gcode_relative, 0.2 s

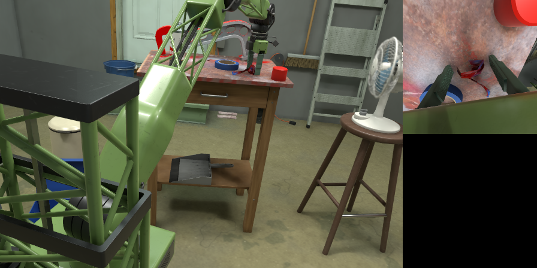R 993 -160 864, 0 0 -100, -83 -55 0, 80. Base. Camera -429 -343 1203, 87 24 -43, 31 -95 8

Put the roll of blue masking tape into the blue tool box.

G91 G1 X0.7 Y1.3 Z24.0
